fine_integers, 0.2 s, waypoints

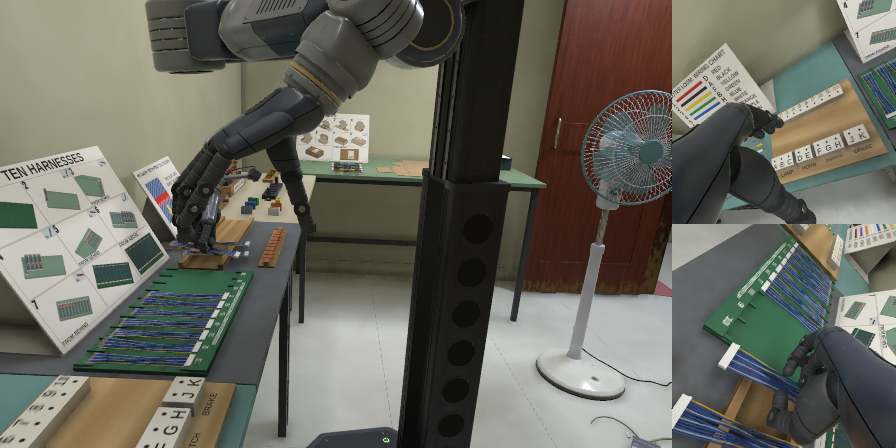R 392 -192 39, 5 -1 -100, 20 98 0, 9, tips 18 30 107, 18 63 108, 6 44 67, -10 41 59, -22 41 54. L 302 380 274, 0 0 -100, -100 0 0, 96, tips 15 12 123, 21 -106 124, 4 -106 125, -13 -107 122, -28 -104 102. Base. Camera 307 833 411, -19 -94 -28, -98 19 4
39195,-19199,3935,3113,30766,-137,853,1789,2982,10656,1814,6298,10829,610,4373,6656,-999,4138,5935,-2175,4067,5373,30208,37999,27439,22209,-22217,-47,9600,1505,1200,12308,2110,-10567,12423,401,-10621,12530,-1254,-10690,12154,-2815,-10437,10222,0,0,0

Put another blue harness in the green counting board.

40864,-10170,3882,3167,31286,22,543,1751,3126,10505,1869,5909,10631,608,4374,6647,-1003,4150,5917,-2153,4068,5367,30222,38065,27402,22207,-22217,-27,9600,1505,1200,12308,2110,-10567,12423,401,-10621,12530,-1254,-10690,12154,-2815,-10437,10222,-26,-5,0
